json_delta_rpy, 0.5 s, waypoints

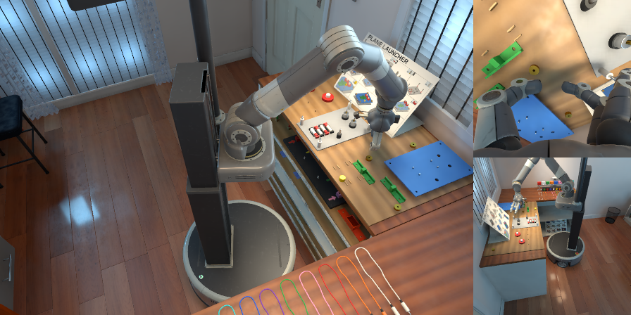R 585 150 883, 2 4 -100, 25 97 5, 34, tips 0 -30 158, 30 122 160, 0 27 160, -30 124 158. Base. Camera 85 -848 1955, -5 65 -76, 100 1 -5

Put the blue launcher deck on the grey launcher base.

{"arm": {"position": {"x": 13.6, "y": -64.5, "z": -3.4}, "rotation": {"roll": -0.6, "pitch": 0.5, "yaw": -40.2}, "thumb": {"thumb_x": 0.0, "thumb_y": 0.0, "thumb_z": -0.6}, "index": {"index_x": 0.0, "index_y": 2.4, "index_z": -2.2}, "middle": {"middle_x": 0.0, "middle_y": -0.3, "middle_z": -0.1}, "ring": {"ring_x": 0.0, "ring_y": 0.6, "ring_z": -0.6}}}
